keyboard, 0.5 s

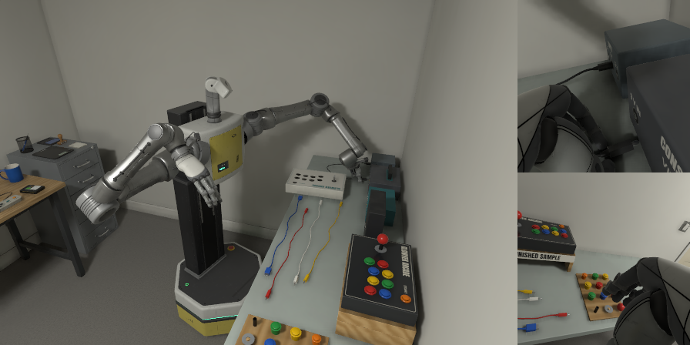R -175 571 934, 25 97 3, 55 -12 -82, 104, tips 9 -10 133, 25 112 135, 7 113 135, -11 113 131. L 571 901 1613, 40 91 -8, -19 0 -98, 6, tips 17 -35 122, 19 -66 123, 7 -47 80, -11 -43 71. Base. Camera 904, -1 47 88, 100 1 0

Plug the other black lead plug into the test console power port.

L> x6 thumb 1 -7 0 index 1 7 0
